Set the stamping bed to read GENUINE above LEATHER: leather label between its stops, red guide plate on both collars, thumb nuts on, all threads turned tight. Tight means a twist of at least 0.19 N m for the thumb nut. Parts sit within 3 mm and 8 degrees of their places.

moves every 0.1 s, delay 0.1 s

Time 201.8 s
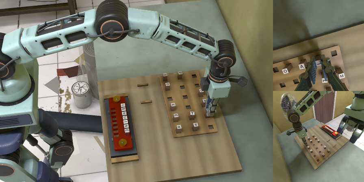C551 R561769447499600501512501401014e479667447

R497469500500501500500
R493471500500504500500
R481479500500510500500
R467489501500517500500
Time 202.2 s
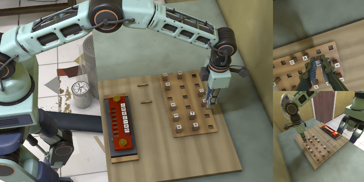C551 R556757447500600501505501400014e474656448

R455496501500523500500e473458514
R448499501500526501500
R443500500500528501500
R442500500500529501500
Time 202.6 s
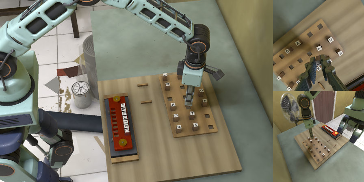C551 R535756447501600501467501406014e461637453

R441500501500530501500
R441500501500530501500
R442500501500530501500
R442500501501529502500
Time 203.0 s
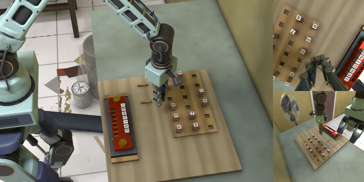C551 R509756447502600500428501431014e445624457

R443501501501529502500
R443501501500529501500
R446501501500527501500
R451503501501525501500
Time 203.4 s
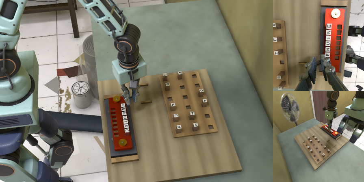C551 R484756448501600500406501467014e430616457

R465505500500518501500
R480504500500510501500
R492503500500505501500
R498501500
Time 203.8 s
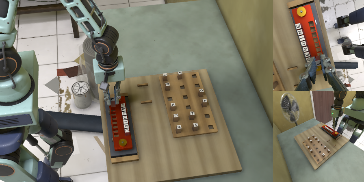C551 R473758447501600500401501486014e425614456

hold
hold
R501504500
R500509500
R500513500
